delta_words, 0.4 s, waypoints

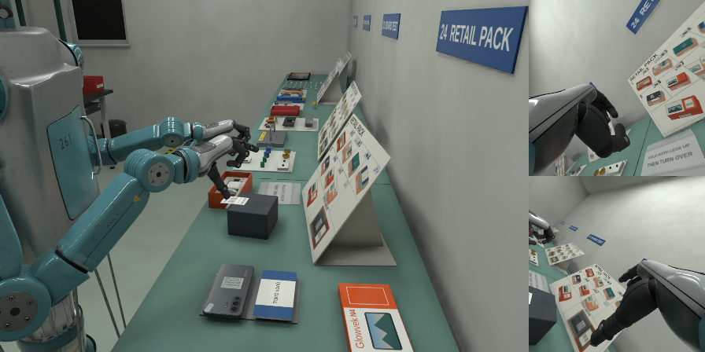R -53 304 805, 54 69 48, 52 -72 46, 72, tips 15 -12 123, 15 105 124, 6 44 75. L -63 369 1182, 69 69 19, -67 72 -19, 7, tips 18 -31 106, 18 -62 108, 6 -43 74. Base. Camera 537, 0 37 93, 100 1 0

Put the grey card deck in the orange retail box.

R right 1 down 1 away 2 tipaway 0 close 1t500500500i501500501m500500499 L right 1 down 1 away 2 tipaway 0 close 1t500500500i500500501m500500500 B531568497
